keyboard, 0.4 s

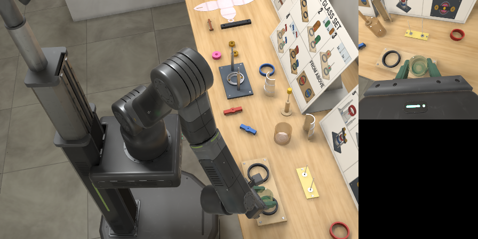R 129 1147 559, 63 70 34, 47 0 -88, 46. Camera 1226, -9 79 60, 99 11 0

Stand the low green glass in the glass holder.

> f4 s3 x10
